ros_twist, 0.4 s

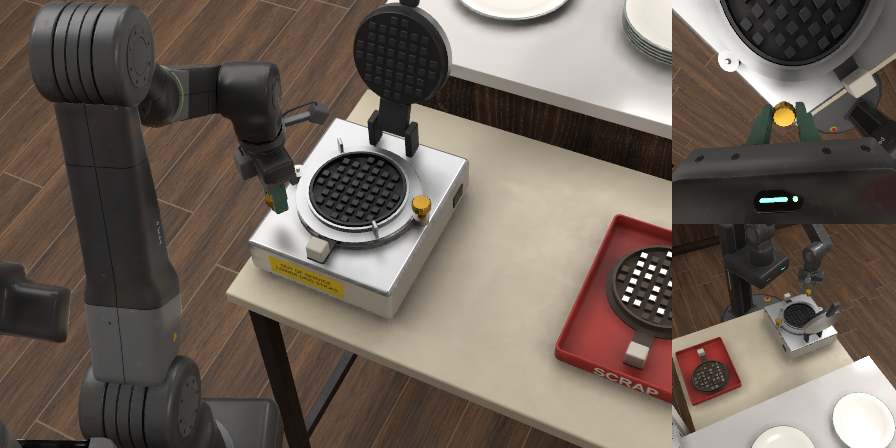R 464 -109 899, 0 0 -100, -88 -48 0, 29. Base. Camera -493 -367 2047, 61 11 -78, 6 -99 -9

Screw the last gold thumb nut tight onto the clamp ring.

twist: {linear: {x: 0.174, y: -0.046, z: 0.005}, angular: {x: 0.00, y: 0.02, z: 1.36}}
gripper: {position: 0.000}
cmd_vel: {linear: {x: 0.000, y: 0.000}, angular: {z: 0.000}}
